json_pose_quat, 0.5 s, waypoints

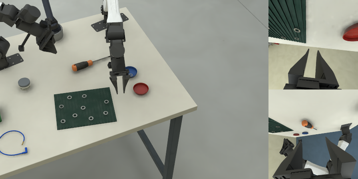R 207 -85 121, 33 72 -61, -93 35 -8, 75. L 558 50 68, 64 -26 -72, 38 93 0, 26. Camera 1582 -594 1398, -55 39 -74, 55 83 2
{"right": {"position": [0.207, -0.085, 0.121], "rotation": [0.382, -0.525, 0.728, 0.220], "gripper": 0.075}, "left": {"position": [0.558, 0.050, 0.068], "rotation": [0.366, 0.180, 0.910, -0.070], "gripper": 0.026}}

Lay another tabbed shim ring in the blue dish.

{"left": {"position": [0.581, -0.023, 0.050], "rotation": [0.377, 0.179, 0.906, -0.077]}}
